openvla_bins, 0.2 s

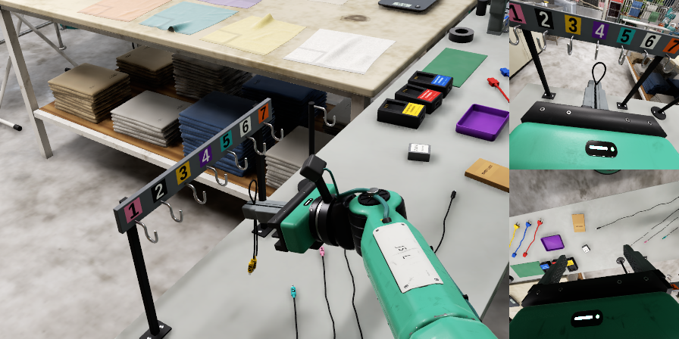R 410 -257 954, 6 82 56, -58 49 -65, 110. L -2 60 878, -77 -5 64, 58 -48 66, 1. Camera 1529, -6 -82 -57

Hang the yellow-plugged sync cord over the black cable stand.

128 128 128 128 128 128 255 148 116 151 128 128 128 0
